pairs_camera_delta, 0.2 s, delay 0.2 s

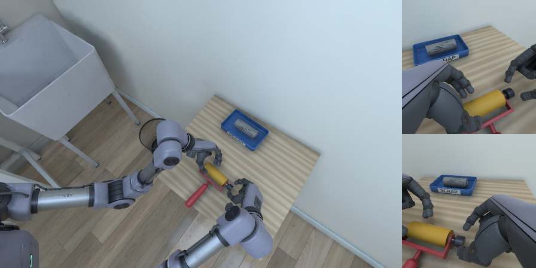R 118 194 746, -42 4 91, 69 -63 35, 16, tips 15 24 125, 22 68 126, 5 43 72, -11 40 64, -27 37 58. L 38 118 777, 23 83 50, -76 48 -44, 42, tips 15 -18 124, 23 -75 125, 5 -76 125, -11 -41 64, -27 -38 57. Base. Camera 802, -7 -45 -89

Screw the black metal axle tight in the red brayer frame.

R: position x=+4 y=-2 z=-24 rotation rx=+1.9 ry=+14.7 rz=-36.3 grip=-1 thumb thumb_x=+0 thumb_y=+0 thumb_z=+0 index index_x=+0 index_y=+0 index_z=+0 middle middle_x=+0 middle_y=+0 middle_z=+2 ring ring_x=+0 ring_y=+0 ring_z=+2 little little_x=+0 little_y=+1 little_z=+1 | L: position x=-9 y=+7 z=-27 rotation rx=+8.1 ry=+13.0 rz=+17.0 grip=-8 thumb thumb_x=+0 thumb_y=-7 thumb_z=-1 index index_x=+0 index_y=+3 index_z=+0 middle middle_x=+0 middle_y=+4 middle_z=+0 ring ring_x=+0 ring_y=+1 ring_z=+3 little little_x=+0 little_y=+1 little_z=+2
